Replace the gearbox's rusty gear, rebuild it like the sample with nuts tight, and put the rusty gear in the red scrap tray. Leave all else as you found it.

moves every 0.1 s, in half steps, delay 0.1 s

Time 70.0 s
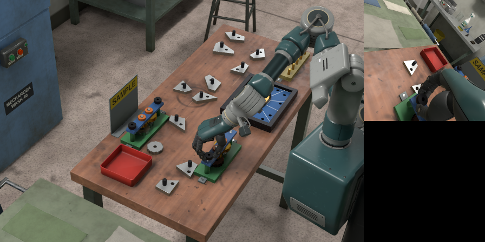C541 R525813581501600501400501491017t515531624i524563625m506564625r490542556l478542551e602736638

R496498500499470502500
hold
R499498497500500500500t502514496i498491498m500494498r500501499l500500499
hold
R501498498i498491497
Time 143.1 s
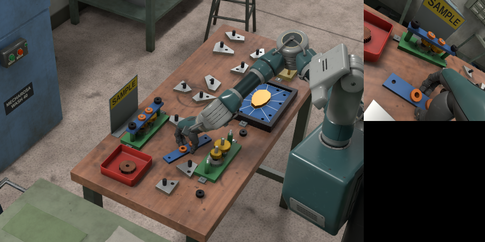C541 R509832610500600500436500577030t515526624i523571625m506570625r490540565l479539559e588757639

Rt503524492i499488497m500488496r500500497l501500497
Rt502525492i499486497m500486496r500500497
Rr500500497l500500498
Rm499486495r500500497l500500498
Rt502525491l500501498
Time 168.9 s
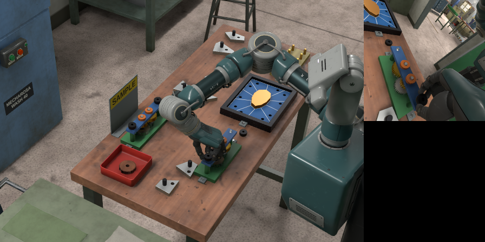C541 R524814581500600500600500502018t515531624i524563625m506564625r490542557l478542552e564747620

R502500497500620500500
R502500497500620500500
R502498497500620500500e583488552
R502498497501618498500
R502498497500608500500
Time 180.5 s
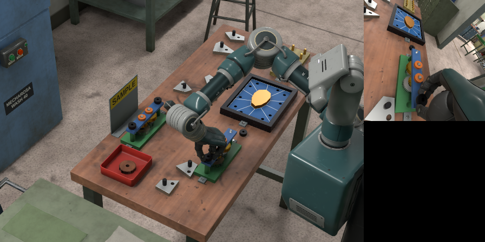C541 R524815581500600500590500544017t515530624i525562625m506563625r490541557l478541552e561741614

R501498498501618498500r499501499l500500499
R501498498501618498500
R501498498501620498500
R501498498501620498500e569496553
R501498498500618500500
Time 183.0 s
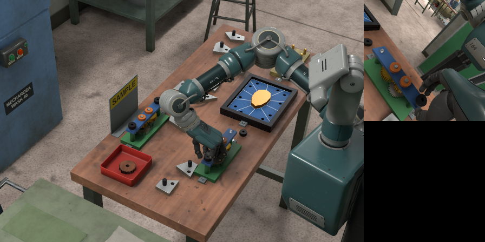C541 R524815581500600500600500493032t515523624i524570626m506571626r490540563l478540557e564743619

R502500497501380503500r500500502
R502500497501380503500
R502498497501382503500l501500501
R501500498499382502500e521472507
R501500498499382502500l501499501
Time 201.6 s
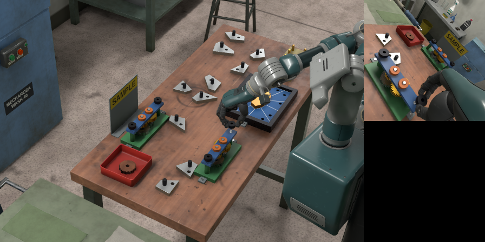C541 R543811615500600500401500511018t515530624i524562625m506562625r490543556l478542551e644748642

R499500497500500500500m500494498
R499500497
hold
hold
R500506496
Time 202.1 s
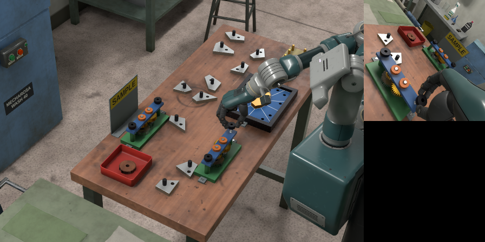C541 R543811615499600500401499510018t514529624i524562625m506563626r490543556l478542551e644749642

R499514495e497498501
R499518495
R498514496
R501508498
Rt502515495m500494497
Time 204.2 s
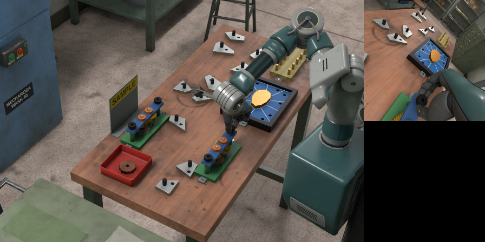C541 R543814615500600500550500587018t515530624i523562625m507563625r490543556l478542551e594736636

R501502498501622498500
R501502498499622497500t503518494i499489497m499490496e490524506
R500502496499620497500
R499502497501620498500
R501502498501622498500
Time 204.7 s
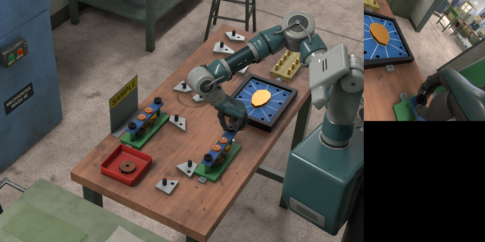C541 R543814614500600500600500501017t515530624i525562625m506563625r490543556l478542551e588738634

R501502498500622500500
R501502498498622499500
R501502498498622499500
R501502498501622498500
R501500498501620498500
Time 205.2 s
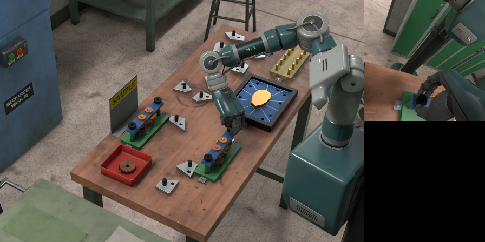C541 R543814615500600500552500414017t515530624i525562625m506563625r490543556l478542551e601742640

R501502498500620500500e610512517
R501502498500614500500
R501500498500600500500e598518505
R499500497498574499500
R499500497497540501500
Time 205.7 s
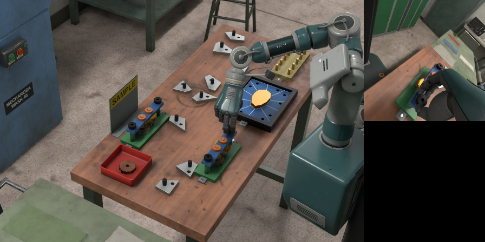C541 R543814615500600500461500408017t515530624i525562625m506563625r490543556l478542551e625744643

hold
Rt501516495i498491497m500493497
Rt501517494i497490496m500492496
Rt501515495i498491497m500493497
R501500498502498501500t501506499i500497499m500497499
R501500498502494501500t501500500i501500500m500501500
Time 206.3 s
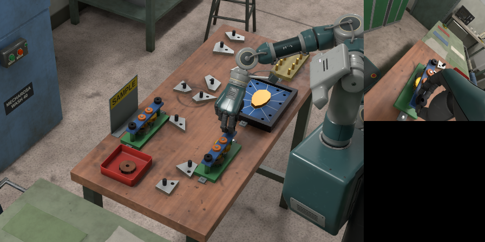C541 R543814615500600499452499412018t515529624i524562625m506562625r490543556l478542551e630745644

R501500498500472500500t500499500i500501500m500501500
R501500498500444500500t500498500i500502500m500502500
R499500497500412500500t500498500i500502500m500502500
R499500497500392500500t500495500i500506500m500505500r500500501l500500501
R499500495500382500500i499506500m500506500r500498504l500498504
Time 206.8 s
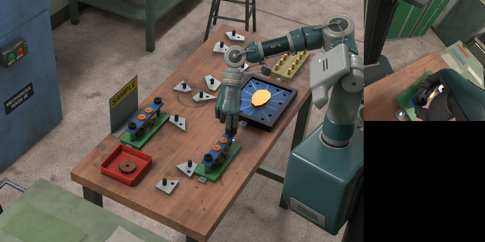C541 R543814615500600500495500400024t516527624i525566625m506566625r490543556l478542551e622746644

R500498496499382502500i499504500r500499503l500499503
R500498496501382503500m500502500r500498506l501498505
R499498497501380503500t499500500r500500504l500500503e419492477
R500500496502380501500r500500504l500500503
R499498497502380501500r500500502l500500502e438476471
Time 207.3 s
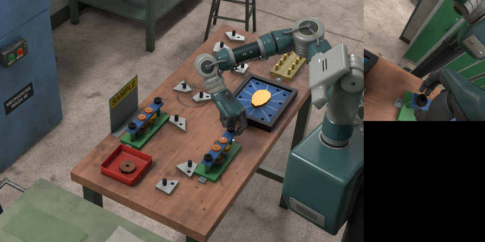C541 R543814615499600499583500445033t515523624i524571625m506571625r490541563l478540557e598747641

R500500496502380501500r500500502e454464471
R500498496500380500500
R502500497500382500500r500499501l501500501
R501500498499382502500r500499501
R501498498499382502500
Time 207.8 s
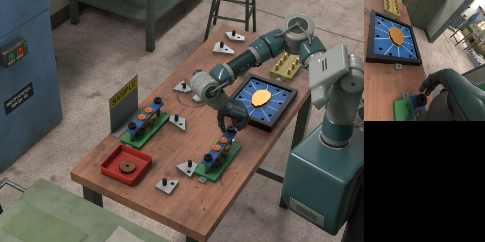C541 R543814614500600500590500544033t515523624i524571625m506571625r490541565l479540559e589741635

R500498496499380502500l500499501
R500498496499380502500
R500500496499382502500e568486518
R501500498501382503500
R501500498501380503500
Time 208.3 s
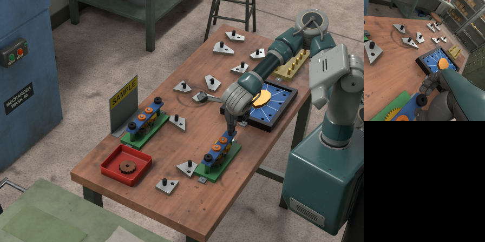C541 R543814614500600500508500600033t515523624i524571625m506571625r490540566l478539560e598738638

R501498498499380502500e628520527
R501498498499382502500
R502498497498388503500e636536508
R501500498498392503500i500499500
R498498499500402504500t500505500i500494500m500494500
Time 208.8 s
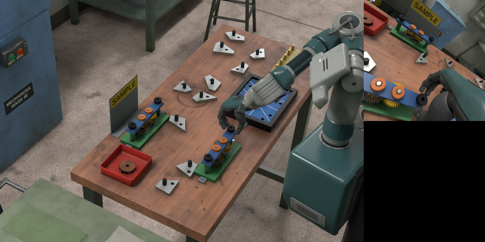C541 R544814614501600500420501559033t515523624i524571625m506571625r490540566l478539560e628743643

R499498502498414503500t500507500i500495500m500492500e575542494
R500500500499458502500t501506499i499497499m500497499l500500499
R500500500499518502500t500501500i500498500m500499500
R499500497501570498500i500501500e457504510
R498500496501600498500t500505499i500497499m500496499r500500499
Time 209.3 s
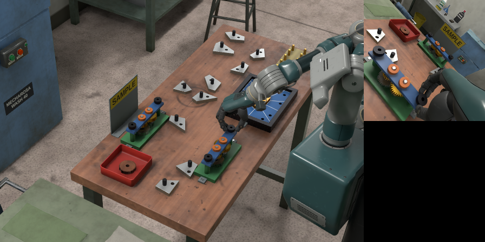C541 R544814615500600500405500530022t515529624i524566625m506566625r490540566l478539559e642749643

R498500496501614498500t501510498i499495499m500494498r500500497l501501497
R499500497501618498500t501513496i499493498m500493497
R499500497502620497500t502515495m500493497r500500497e361462485
R499500497502620497500t502516495i499493498m500492497r500500497l501501498
R499498497502620497500t502518494i499492498l500500498e382464465
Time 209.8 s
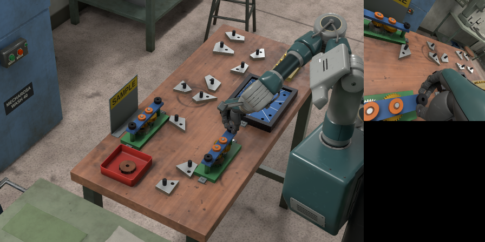C541 R543814614500600500482500598018t515531623i524564625m506564624r490540562l479540556e608743642

R499498497500622496500r500500497l500500498e403460461
R501498498500622496500t502518494i498491498m499491497l500500498e418448453
R500498500502622497500r500501497l500501498
R500498500501620498500e459502483
R501500498501620498500
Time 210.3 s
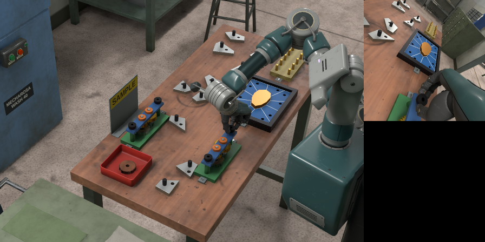C541 R543814614500600500569500573018t515531623i523564625m505564625r490541558l479541553e591736634

R501498498501620498500i499491497r499501499l500501498
R501500498501620498500e504520509
R501500498501620498500
R502498497501618498500r500501499
R502500497500618500500
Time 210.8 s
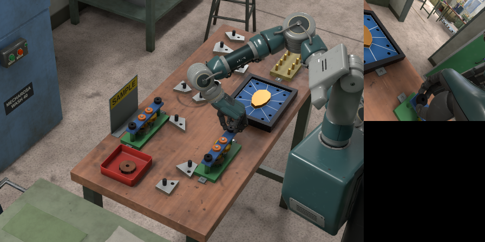C541 R543814615500600500597500477018t515531624i524564625m505563625r490542557l478542551e590740635

R502500497500618500500
R502498497500620500500
R502498497499620497500
R502498497501618498500
R502498497501618498500
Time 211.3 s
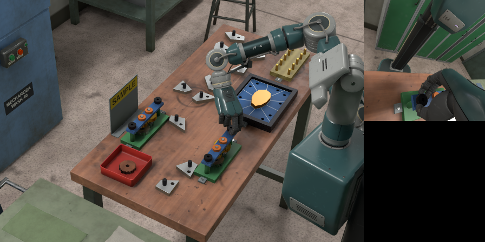C541 R543814615500600500529500404018t515531624i524563625m505563625r490542556l478542551e607743642

R502498497500610500500
R500498496500596500500e594518505
R500498496500566500500
R500498496500532500500
Rt501518494r500501500
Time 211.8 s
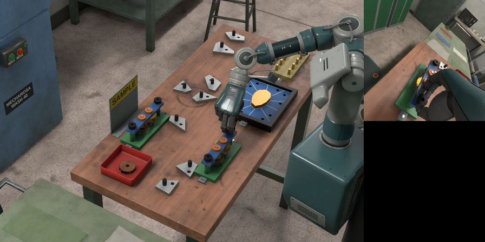C541 R544815615500600499453499412018t515531624i524563625m505563625r490542556l478542551e629745644

hold
hold
Rt500510498i499496499m500496499
R499498497502492501500t501500500i500499500m500499500r500499500
R499498497502468501500t500499500i500501500m500501500
R499500497500438500500t500499500i500502500m500502500
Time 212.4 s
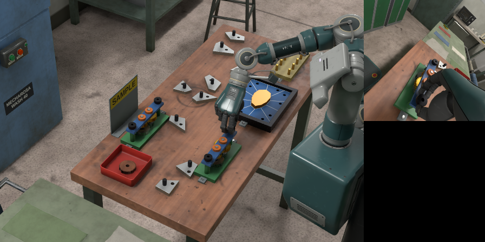C541 R544814615500600500455500411020t515529624i524564625m505564625r490542556l478542551e630745644

R499500497500410500500t499499500i500502500m500502500
R499500497499392502500t500498500i500503500m500503500
R499500497499382502500t499496500i500503500m500504500
R500500496500380500500e399498484
R500498496502380501500i500502500m500502500r500498502l500499501
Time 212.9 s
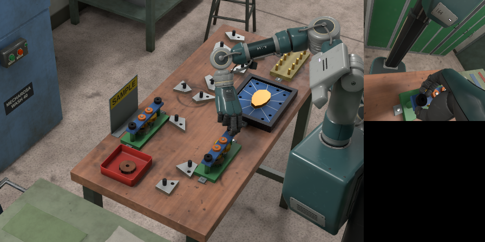C541 R543815615500600499537499407028t515525624i524568625m505568625r490542556l478542551e611748644

R500498496502378501500m501501500r500499506l501498505
R501500498500378500500t500499500m501501500r500500505l500499504e431494476
R501500498500380500500i500501500r500500503l501499506e441474471
R499498497501380503500r500500502e455460470
R500498496501380503500r500500502l501499504
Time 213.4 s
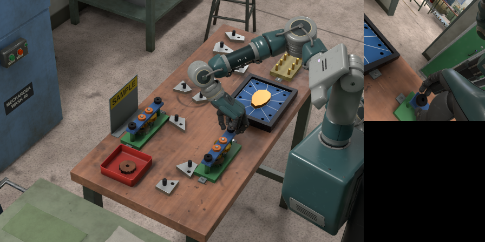C541 R543814614500600499600500496031t515524624i524570625m506570625r490541562l479539557e590743636

R502498497502380501500r500500502l500500502
R501500498502382501500r500500502l500500501
R499498497499382502500r500500502
R500500496499382502500
R502498497499380502500r500499501
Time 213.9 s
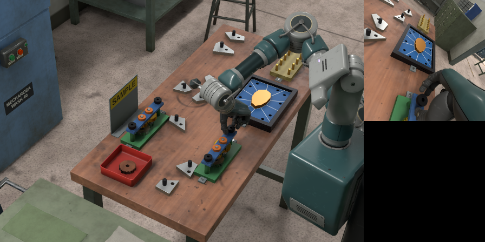C541 R543814614500600499563500578032t515524624i524570625m506570625r490541565l479539559e590740635

R501500498501380503500e570488519
R501500498501382503500
R500498496499382502500
R502498497499382502500
R501498498501382503500e639532519
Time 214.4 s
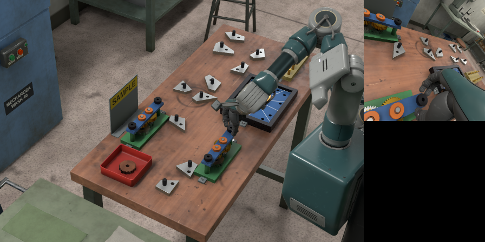C541 R543814614500600500465501594032t515524624i524570625m506570625r490540566l479539559e609738641

R501500498500386504500
R501498498498392503500m500499500e624534497
R500500500498404503500t500506500i500494500m500495500
R497498501500416504500t500509500i500490500e570538494
R497500501499464502500t500504500i500495500m500495500
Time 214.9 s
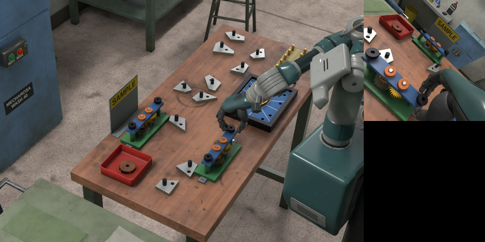C541 R544814614500600500402500522023t515528624i524565625m506567625r490540566l479539559e641748642

R500500500500524500500t500503500i500495500m500501500
R499500497501574498500t500505499i499497499m500498499e455502511
R499500497501602498500t501513496i499493498m500494497r500500498l500500498
R499500497501614498500t503520493i498490496m499490496r500500497
R498500499501618498500r500500497l501500497
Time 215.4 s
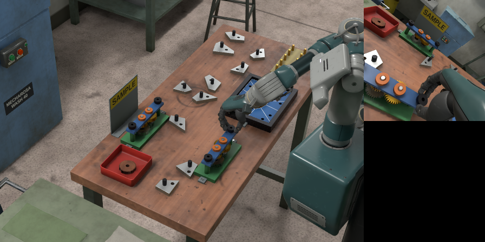C541 R543814614500600500423500564018t515531624i524563625m506565625r490540565l479539558e633748644

R498500499502620497500t503519494i498489497m500490497r500500497e363468486
R498498499502622497500i498489497m500491497r500500497l501501498
R499498497502622497500t502520493r500500497l500500498e385464467
R501500498500620496500e405458460
R501500498500620496500r500500497l500500498e422450455
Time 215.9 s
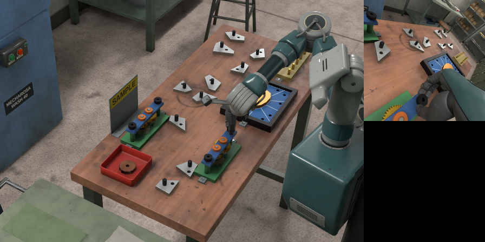C541 R543814614499600500515500599017t515531624i524563625m506564625r490540560l479540555e601742640

R501498498501622498500
R501498498501620498500r500501498l500501498e463500484
R501500498501620498500
R502498497501620498500
R502500497501620498500r499501499l500501499
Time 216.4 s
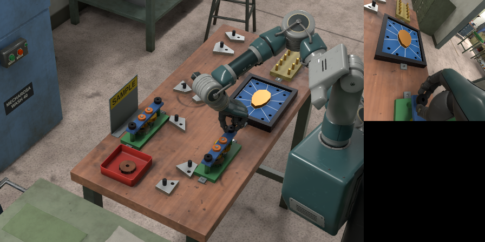C541 R543814615500600500593500536017t515531624i524563625m506564625r491540557l478540552e588737633

R502500497499618497500e521518516
R502498497501618498500
R502498497501618498500m500492497r500502499l500501499e553522528
R502500497500620500500
R502500497500620500500t502514496i498492497m500495498
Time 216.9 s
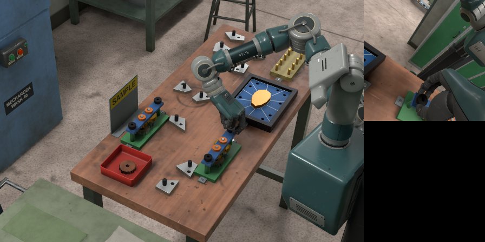C541 R543815615500600500579500438017t515531624i524563625m506564625r490542556l478542551e595742638

R502498497501618498500t502516495i498491497m500494498
R500498496501618498500t502518494m500493497e595498515
R500500496500618500500t502516495m500494498
R500498496500610500500t502518494i498490497m500493497e604508507
R500498496500594500500t501514496i499492498m500495499e589522505
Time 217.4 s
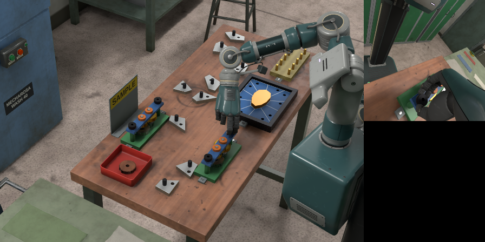C541 R544815615500600500487500401018t515531624i524563625m506564625r490543556l478542551e617743643

R499498497500564500500t502516495i499491497m500494498
Rt502514496i499492497m500495498
Rm500494498
R498498496500500500500
R499498497t502516495i498492498m500494498
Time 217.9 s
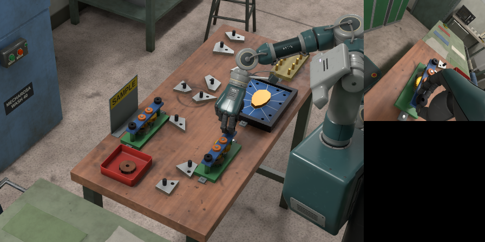C541 R544815615500600500452500412018t515530624i524563625m506564625r490543556l478542551e630745644

Rt502519494i498491497m500493497
Rt501514496i499493498m500495498
Rt500504499i500498499m500498499
R499498497500490500500t500499500i500501500m500501500
R499500497500466500500t500498500i500501500m500501500
R499500497500436500500t500498500i500502500m500502500
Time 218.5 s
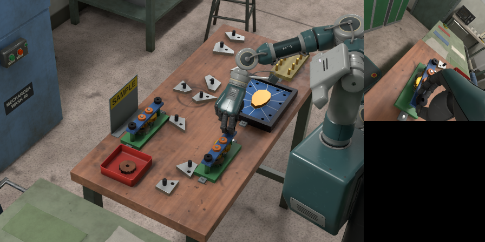C541 R544815615500600500454500411020t515529624i524564625m506564625r490543556l478542551e630745644

R499500497502408501500t500498500i500502500m500503500
R499500497499390502500t500495500i500505500m500506500r500499502l500499501
R500500496499382502500t500496500r500498504l500499503
R500500496500380500500i499503500m500502500r500499503l500498503e399498484
R500498496502380501500r500499506l501498506
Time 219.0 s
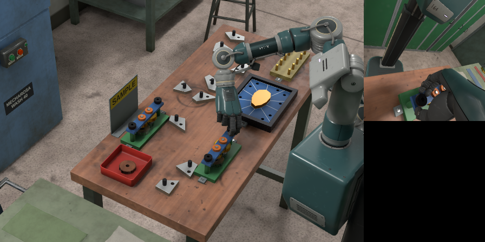C541 R543815615499600499530499404030t515524624i524569625m506570625r490542558l478541552e610748644

R499498497502380501500l501499504
R501500498500382500500r500499504
R501500498500382500500r500500502l500500502e444478473
R500500496501380503500r500500502e453460469
R500498496501380503500r500500502
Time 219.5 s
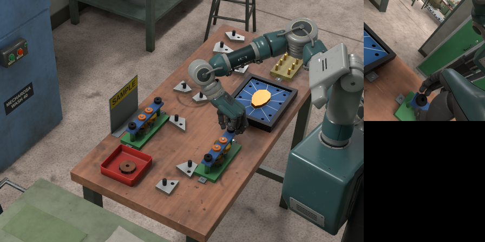C541 R543815615500600499597500477032t515523624i523570625m506570625r490540564l478540558e592746638

R502498497501380503500l501500501
R501500498500382500500
R501500498500382500500
R500500496499382502500
R500498496499380502500
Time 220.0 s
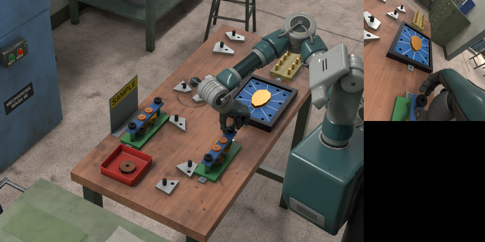C541 R543815615500600500569500572032t515523624i523570625m506570625r490540566l479539559e590740636

R500498496501380503500e571488520
R501500498501380503500
R501500498499382502500
R501498498499382502500e629518523
R501498498498382503500
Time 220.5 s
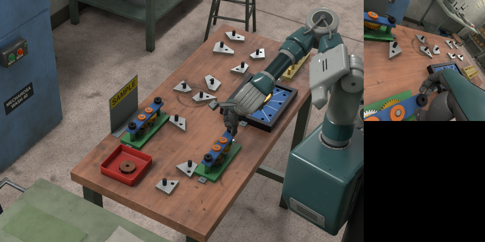C541 R543815614500600500473500596032t515523624i523570625m506570625r490540566l479539559e609739641

R502498497500388504500
R501500498500394504500t500501500i500498500m500498500e620538499
R498498499500404504500t500507500i500495500m500495500e597542496
R497498501499418502500t500505500m500495500
R500500500497470501500t500504500i500495500m500495500
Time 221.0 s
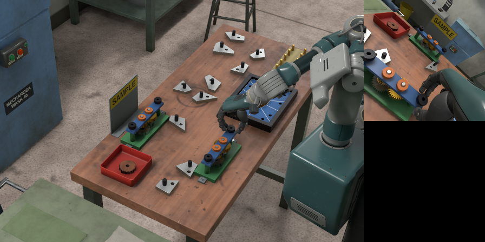C541 R544815614500600501406500533028t515525624i523568625m506568625r490540566l479539559e639746643

R500500500500530500500t500504500i500495500m501500500
R499500497501580498500t500502499i500499499m500499499e449506512
R499500497501604498500t501509497i499495498m500494497r500500498l500500499
R499500497501614498500t502517495i498492497m499490496r500500497l500500497
R499500497501618498500t502519494i498490497m499489496r500500497
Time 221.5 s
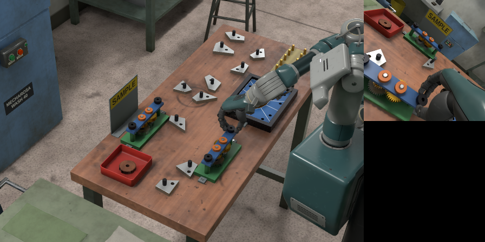C541 R543815615500600500418500557020t515530624i524565625m506566625r490540566l479539559e633749644

R499500497502620497500r500500497l501500497e360464482
R498498499502620497500t502519494i499490497r500500497
R499498497502620497500m500491497r500500497l501501498e386460462
R501500498501620498500r500500497l500500498e406456458
R501498498502622497500e424452456
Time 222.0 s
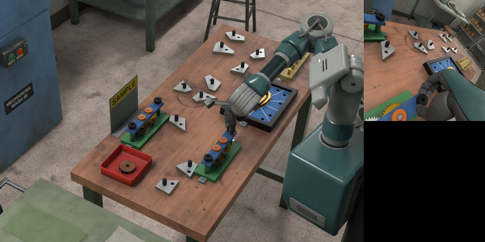C541 R543815614500600500506500600018t515531624i524563625m506564625r490540561l479540555e601741640

R501500498502622497500r500501497l500500498
R501500498501620498500e464506486
R501500498500620500500
R501498498501620498500r499501499l500501499
R501500498499618497500
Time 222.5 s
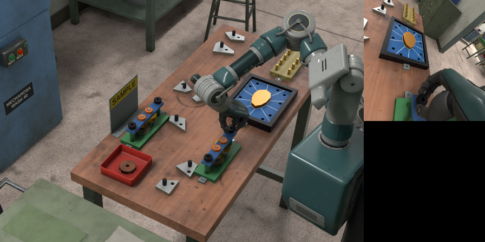C541 R543815615500600500590500544018t515531624i524563625m506564625r490541557l479540552e588737634

R502500497499618497500e523514516
R502498497501618498500r500501499l500501499
R502498497501620498500e553522528
R502500497500620500500t502518494r500501499
R502500497500620500500t502513496i499493498m500494498
